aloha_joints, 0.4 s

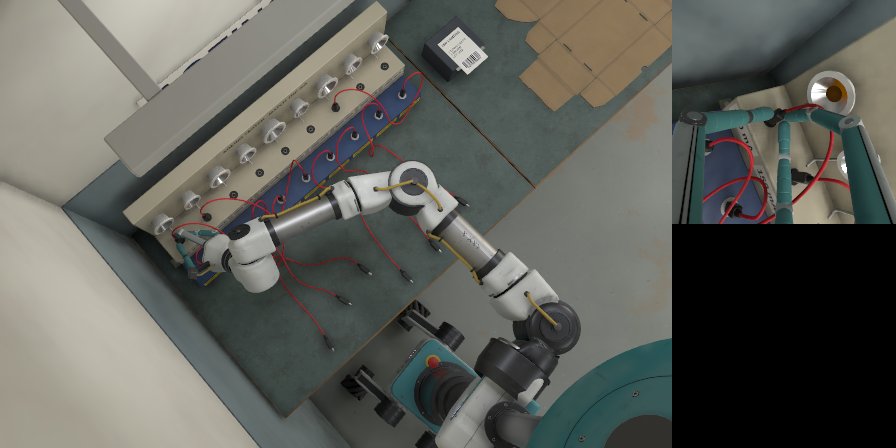R joints 99 12 -87 77 -134 61 -51, 813 141 130, 76 21 -61, 46 -84 29, 11, tips 0 -21 197, 8 2 199, -6 4 200. Torso joints 231. Base. Camera 381 68 1525, 12 -13 -98, -76 -64 0
[1.730, 0.205, -1.522, 1.339, -2.341, 1.067, -0.893, 0.06, 0.000, -0.021, 0.197, 0.008, 0.002, 0.199, -0.006, 0.004, 0.200, 0.231, 0.000, 0.000, 0.000]

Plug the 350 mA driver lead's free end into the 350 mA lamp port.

[1.781, 0.218, -1.386, 1.245, -1.905, 1.304, -1.010, 0.06, 0.000, -0.024, 0.198, 0.005, 0.002, 0.200, -0.006, 0.004, 0.199, 0.231, 0.000, 0.000, 0.000]
